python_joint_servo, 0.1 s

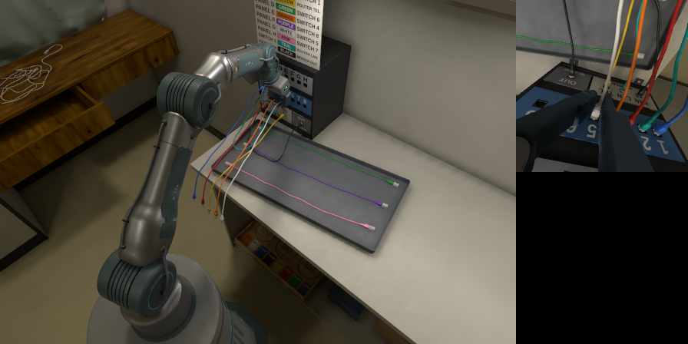R joints -20 48 65 -8 47 24, 765 247 900, 36 2 -93, -2 100 2, 10. Torso joints 73. Base. Camera 61 -424 1681, 40 50 -77, 70 -71 -9
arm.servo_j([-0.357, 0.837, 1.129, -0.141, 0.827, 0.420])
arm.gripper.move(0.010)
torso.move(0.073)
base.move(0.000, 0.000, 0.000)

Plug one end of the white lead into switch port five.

arm.servo_j([-0.351, 0.855, 1.097, -0.138, 0.834, 0.409])
arm.gripper.move(0.000)
